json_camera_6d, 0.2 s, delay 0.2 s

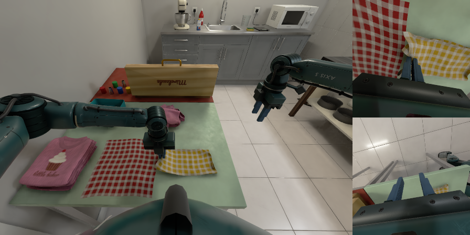R 339 -12 567, -1 74 68, -1 67 -74, 40. L -58 154 563, 2 73 69, 100 -1 -2, 4. Base. Head 0 43. Camera 1349, 0 -73 -68
{"right": {"position": [0.339, -0.012, 0.567], "rotation": [1.000, 0.013, 0.000, -0.009, 0.675, -0.738], "gripper": 0.040}, "left": {"position": [-0.058, 0.154, 0.563], "rotation": [0.012, -0.687, 0.727, 1.000, -0.007, -0.022], "gripper": 0.004}, "base": [0.000, 0.000, 0.000], "head": [-0.001, 0.752]}

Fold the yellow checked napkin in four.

{"right": {"position": [0.339, -0.012, 0.567], "rotation": [1.000, 0.013, -0.001, -0.009, 0.675, -0.738], "gripper": 0.040}, "left": {"position": [-0.079, 0.147, 0.554], "rotation": [0.012, -0.682, 0.731, 1.000, 0.007, -0.009], "gripper": 0.004}, "base": [0.000, 0.000, 0.000], "head": [-0.001, 0.752]}
